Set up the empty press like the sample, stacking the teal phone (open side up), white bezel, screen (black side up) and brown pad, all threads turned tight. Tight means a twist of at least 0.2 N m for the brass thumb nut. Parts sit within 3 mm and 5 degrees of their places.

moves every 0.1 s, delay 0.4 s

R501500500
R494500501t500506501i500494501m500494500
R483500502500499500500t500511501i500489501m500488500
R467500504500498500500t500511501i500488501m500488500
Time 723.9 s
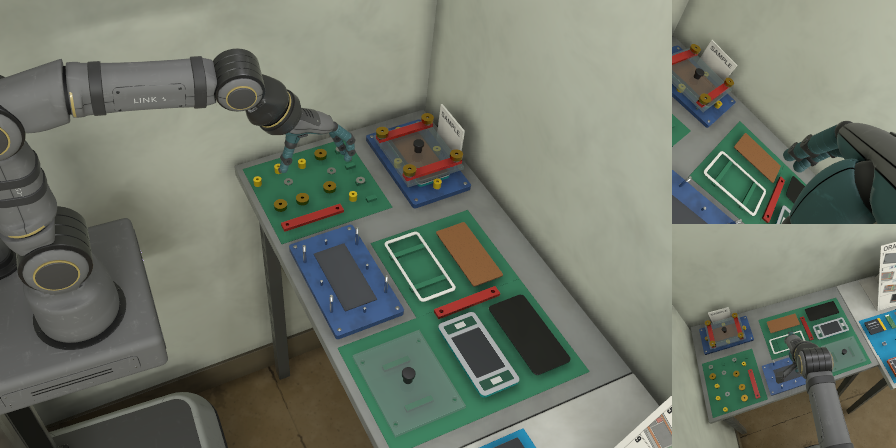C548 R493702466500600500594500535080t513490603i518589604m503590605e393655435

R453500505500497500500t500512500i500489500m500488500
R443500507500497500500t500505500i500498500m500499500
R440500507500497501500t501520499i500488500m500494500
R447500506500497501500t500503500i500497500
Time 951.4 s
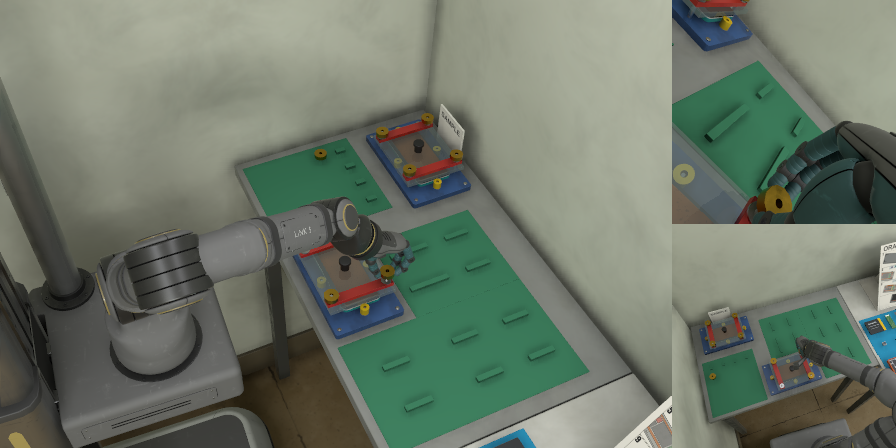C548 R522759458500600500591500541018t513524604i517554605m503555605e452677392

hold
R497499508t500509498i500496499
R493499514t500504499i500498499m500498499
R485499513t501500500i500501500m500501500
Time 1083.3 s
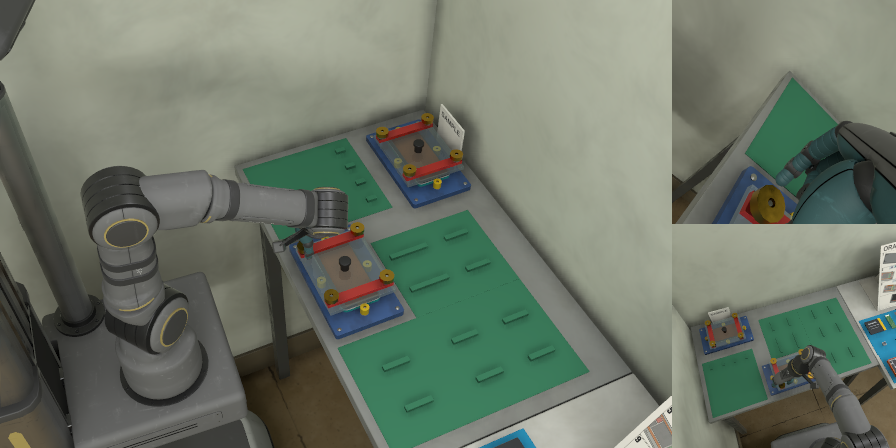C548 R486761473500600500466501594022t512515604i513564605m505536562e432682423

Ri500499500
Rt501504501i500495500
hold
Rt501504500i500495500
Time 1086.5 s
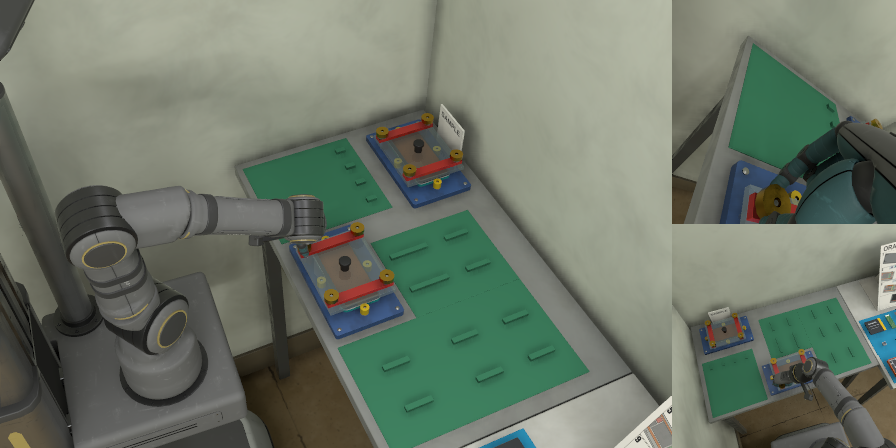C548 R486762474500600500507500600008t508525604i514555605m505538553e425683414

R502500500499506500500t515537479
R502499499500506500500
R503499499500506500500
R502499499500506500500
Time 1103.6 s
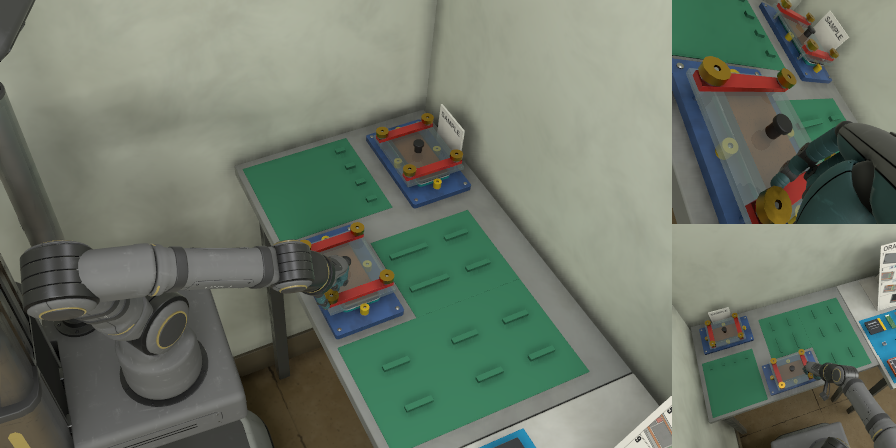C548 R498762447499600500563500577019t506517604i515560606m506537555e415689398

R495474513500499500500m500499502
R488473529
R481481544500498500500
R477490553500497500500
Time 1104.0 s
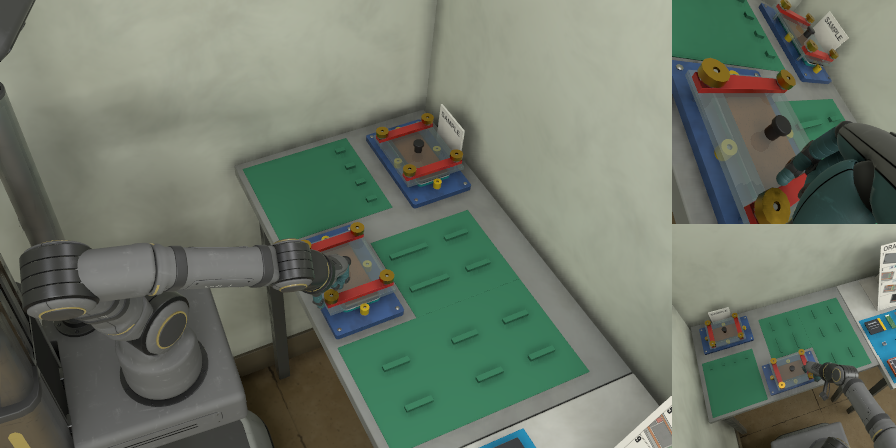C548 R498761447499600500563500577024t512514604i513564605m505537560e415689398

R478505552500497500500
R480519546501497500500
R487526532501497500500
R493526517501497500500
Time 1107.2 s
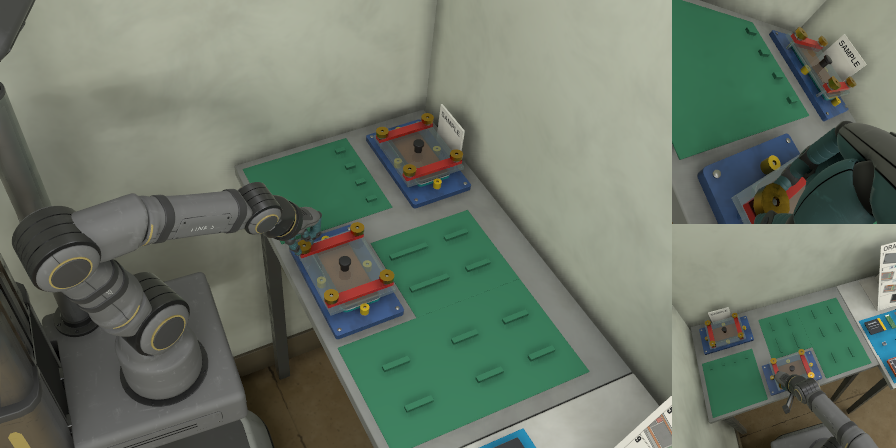C548 R486762474500600500572500570008t511524604i513554605m505537555e413686408

R501500499500516500500t507521493i502479492m500501500
R501500499500516500500t508525490i503475489
R501499499500516500500t509528488i504472486
R500499499500516500500t510532485i505470484
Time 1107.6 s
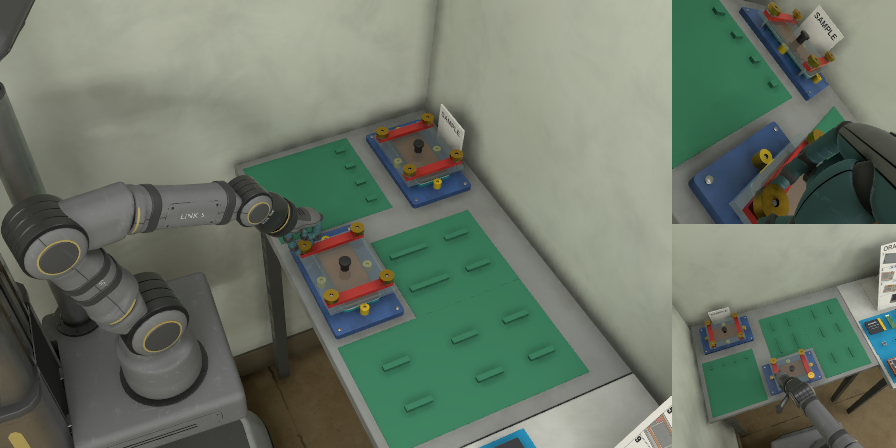C548 R487762474500600500584500554009t509524604i514554605m505537552e408686413

R500499499500516500500t512535482i506467481
R500499499500517500500t513536481i506466480
R501499499500517501500
R501499499500517501500t516535481
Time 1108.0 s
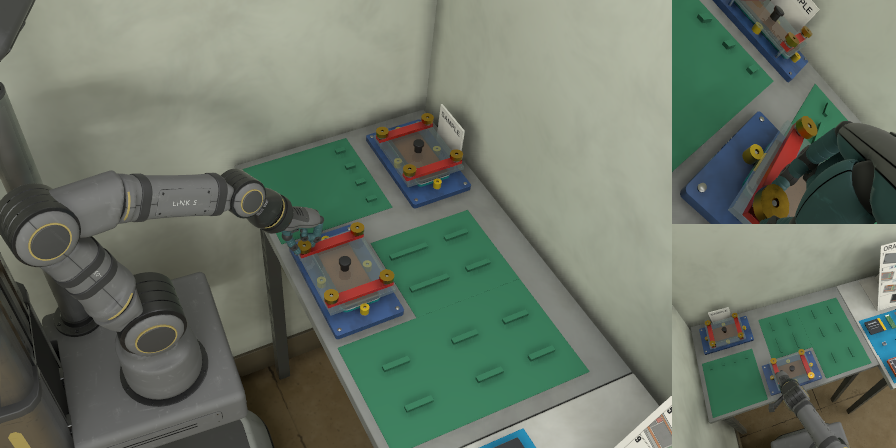C548 R487762474500600500593500537009t507524603i514553605m505538552e404686419

R500499498500516501500
R500499498500516500500t519536481
R500499498500513500500
R500499498499509500500
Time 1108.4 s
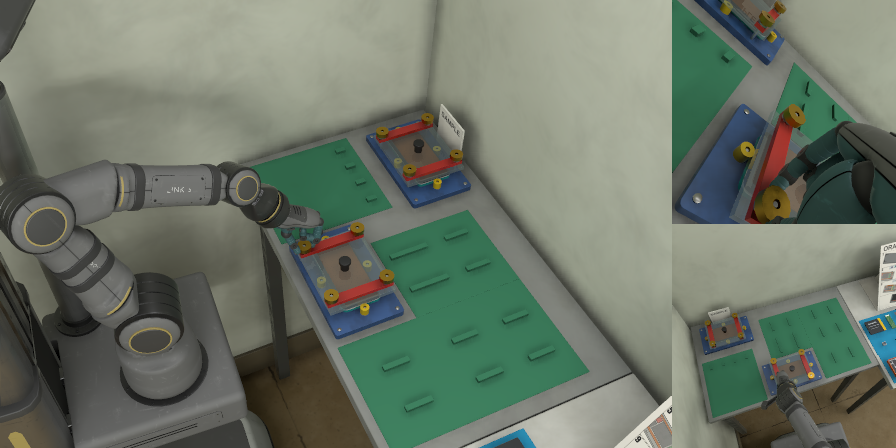C548 R487762474500600500599500517007t504525603i515552605m505538552e401687424

R500499497499507501500t522536480
R500500499500500500500
hold
R500499499t524536479
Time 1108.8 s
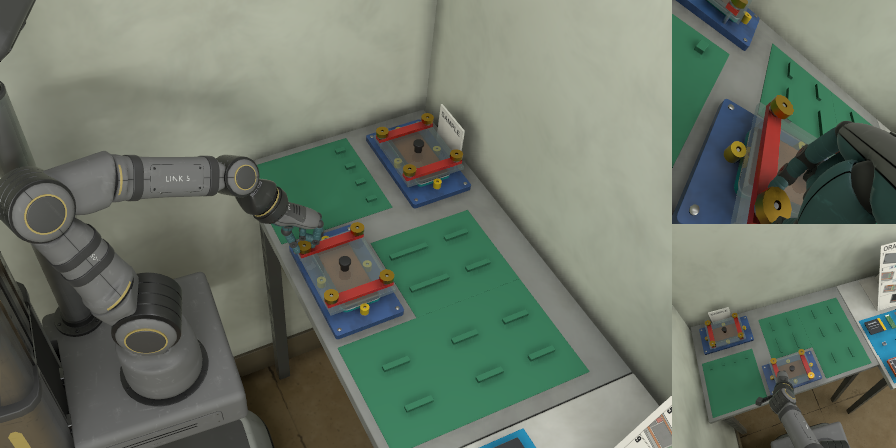C548 R487762474500600501600500500006t502526602i516552605m505538552e400688429

hold
hold
Rt523536480i505468481
Rt513518495i501483493
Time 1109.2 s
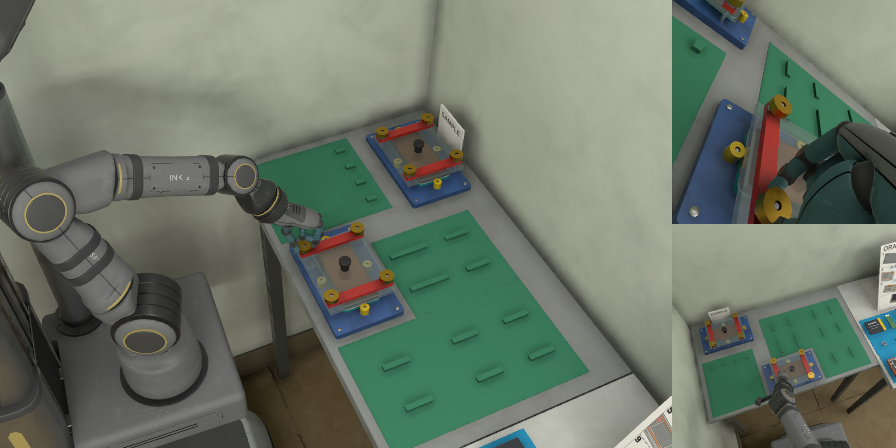C548 R487762474501600501600499500006t502526602i516552604m505538552e400688430

Rt500499500i500500501
Ri500501500
Rt500498500i499502500
Rt501498500i499502499
Rt501497500i500502500
Rt506489501i499510500m500499504
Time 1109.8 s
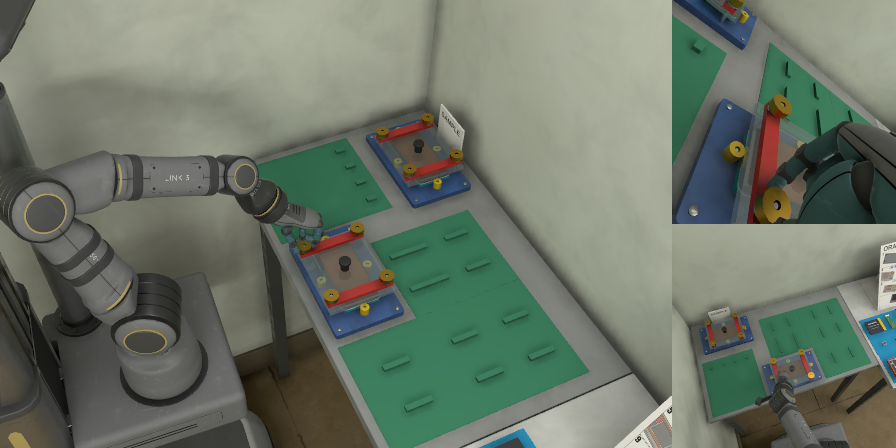C548 R487762474501600501600499500008t501525602i517553605m505538552e400688429

Rt508488501i498516500m500498506
Rt508490502i497514500m500498506
Rt506495501i498505500m500500505
Ri499499500m500501504
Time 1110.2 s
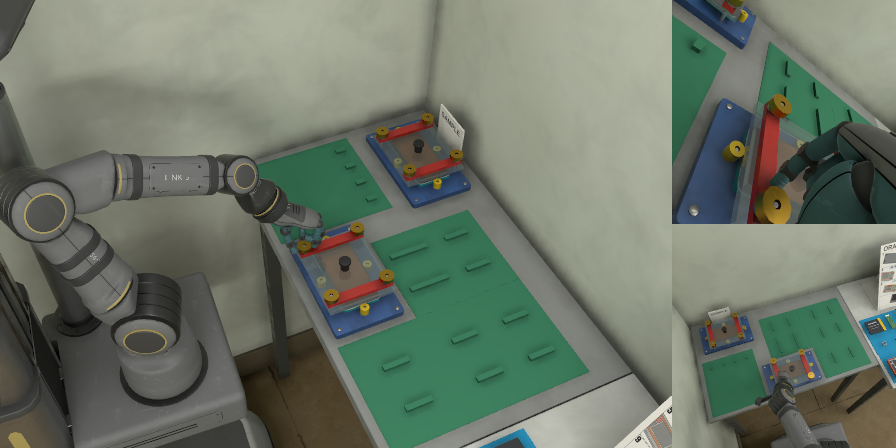C548 R487762474500600501600500499013t502522602i516556605m505538553e400688429

Rt502500500m500501503
Re504498496
Rt501501500m500500501e510495489
Re515493484
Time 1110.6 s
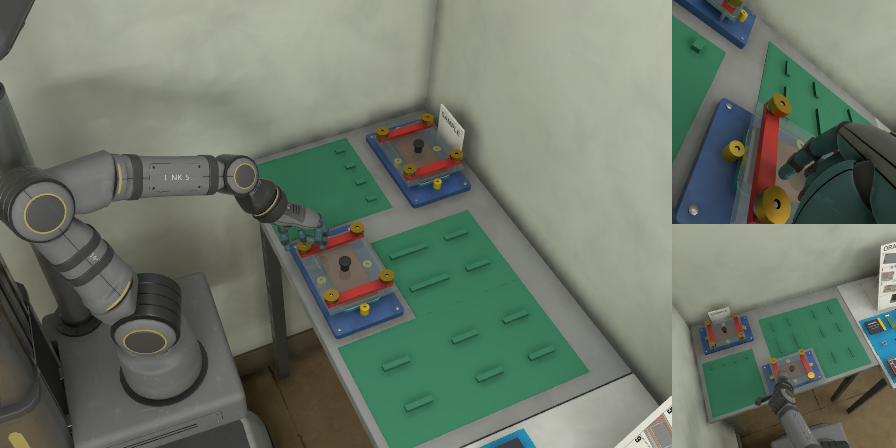C548 R487762474500600501600500499030t511510604i513570605m505536560e400688429

Re517493482
Re518494483
Re518495483
Re517496484
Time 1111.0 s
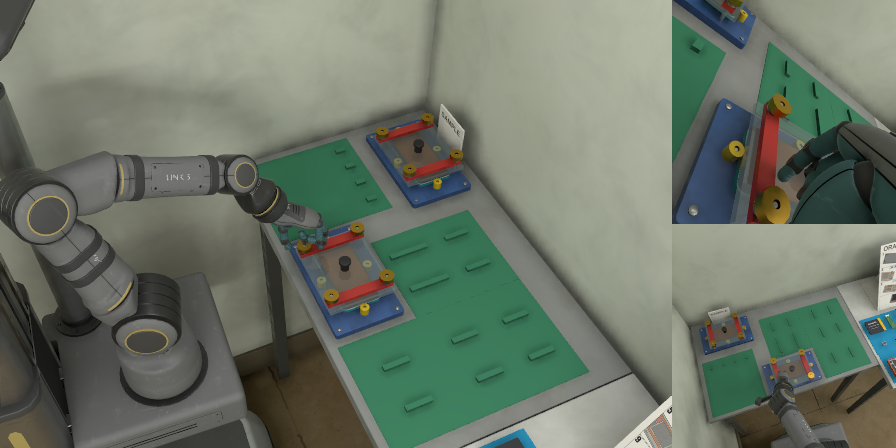C548 R487762474500600501600500499029t512511604i513568605m505537562e401687428

R501498500e515498485
R501488499e507500485
R502474497
R504458489
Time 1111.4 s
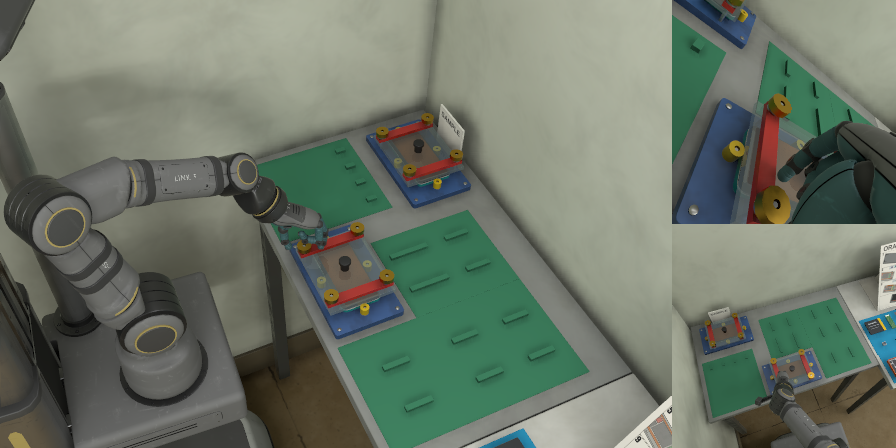C548 R487762474500600501600500499028t512511604i513568605m505536562e407685422

R506449480
R508446470
R509450465499500501500e490509478
R509461468e498507479
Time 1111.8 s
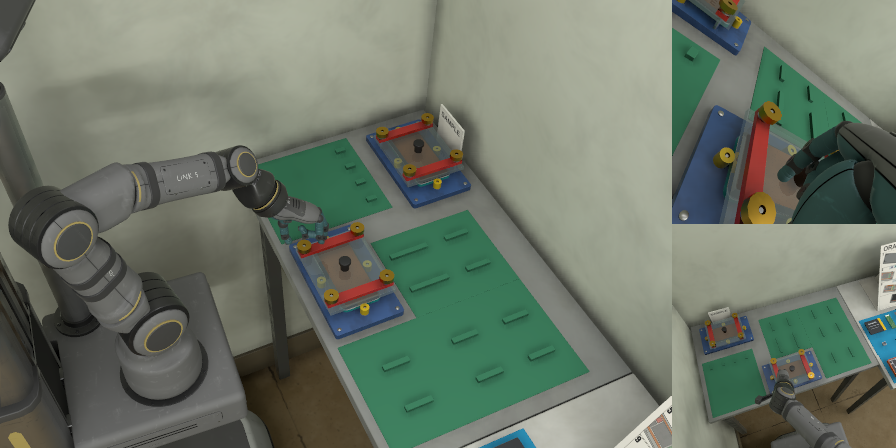C548 R487756474500600501600500499028t512511604i513568605m505536562e410685416

R507472476e504505482
R505485486e504503489
hold
hold
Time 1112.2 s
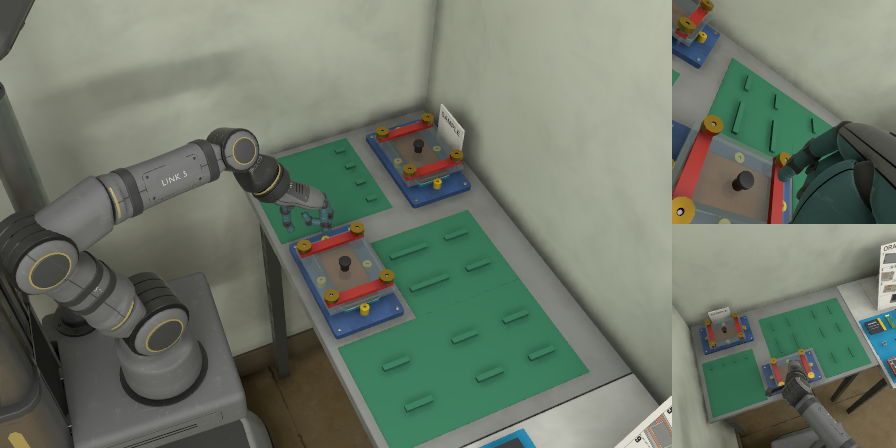C548 R489738463500600501600500500028t512511604i513568605m505536562e405688409

hold
hold
hold
hold
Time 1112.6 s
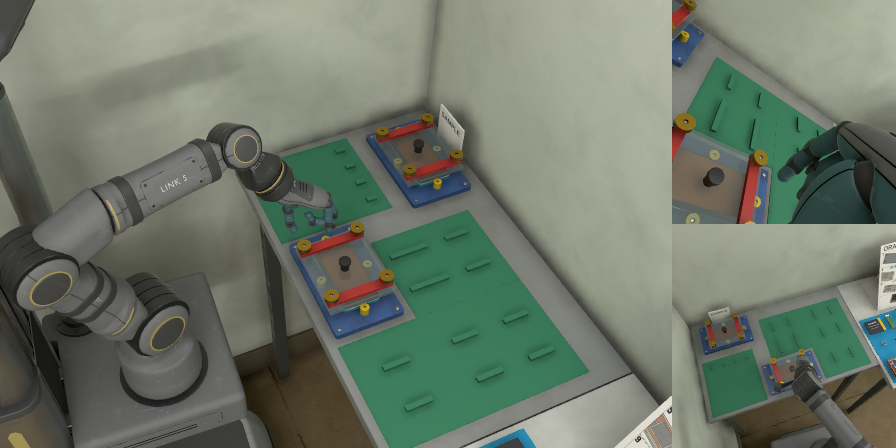C548 R491732458500600500600500499028t512511604i513568605m505536562e406689404

hold
hold
hold
hold
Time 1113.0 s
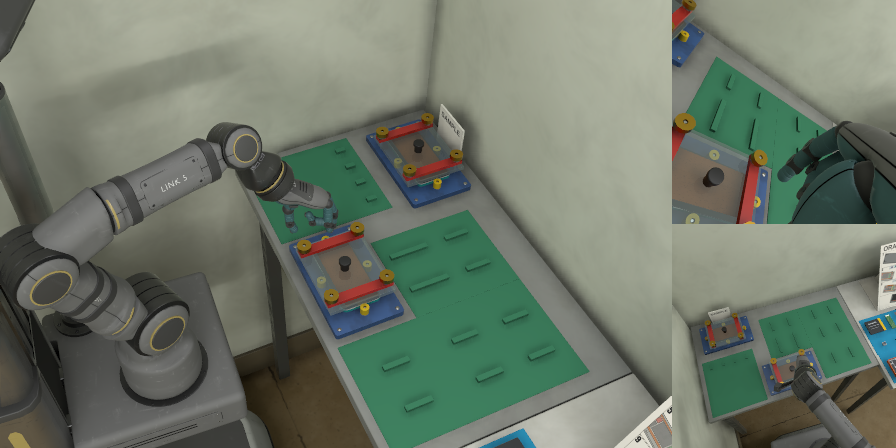C548 R491732458500600500600500499028t512511604i513568605m505536562e406689404

hold
hold
hold
hold
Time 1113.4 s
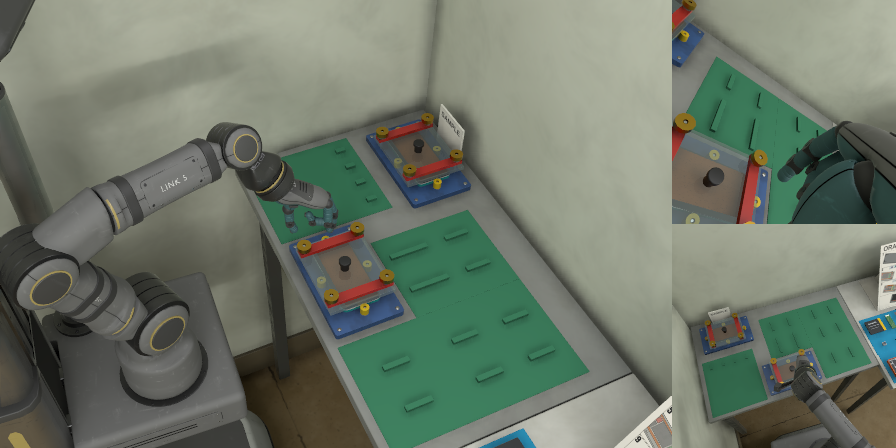C548 R491732458500600500600500499028t512511604i513568605m505536562e406689404

done
